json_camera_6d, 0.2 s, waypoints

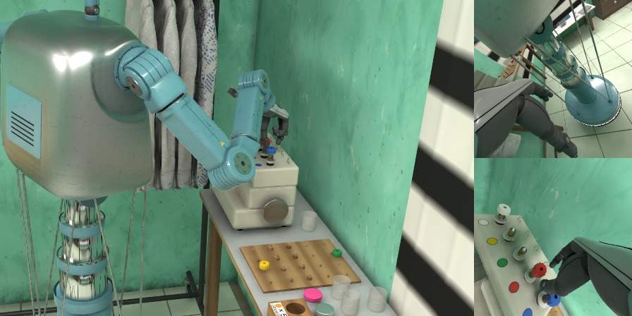R 103 -47 1991, -7 92 40, 79 -19 58, 17, tips 15 24 124, 15 69 125, 6 43 74. L -517 34 2172, -13 88 45, -61 -43 67, 96, tips 15 12 123, 21 -106 124, 4 -106 125. Base. Camera 1752, 6 -92 -40
{"right": {"position": [0.103, -0.047, 1.991], "rotation": [-0.612, -0.353, 0.708, 0.788, -0.193, 0.585], "gripper": 0.017, "thumb": [0.015, 0.024, 0.124], "index": [0.015, 0.069, 0.125], "middle": [0.006, 0.043, 0.074]}, "left": {"position": [-0.517, 0.034, 2.172], "rotation": [-0.781, 0.189, -0.595, -0.611, -0.429, 0.666], "gripper": 0.096, "thumb": [0.015, 0.012, 0.123], "index": [0.021, -0.106, 0.124], "middle": [0.004, -0.106, 0.125]}, "base": [0.000, 0.000, 0.000]}

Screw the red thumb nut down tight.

{"right": {"position": [0.093, -0.056, 2.011], "rotation": [-0.614, -0.350, 0.708, 0.787, -0.195, 0.586], "gripper": 0.018, "thumb": [0.015, 0.024, 0.124], "index": [0.015, 0.070, 0.125], "middle": [0.006, 0.043, 0.074]}, "left": {"position": [-0.517, 0.034, 2.173], "rotation": [-0.781, 0.189, -0.595, -0.611, -0.428, 0.666], "gripper": 0.096, "thumb": [0.015, 0.012, 0.123], "index": [0.021, -0.106, 0.124], "middle": [0.004, -0.106, 0.125]}, "base": [0.000, 0.000, -0.001]}
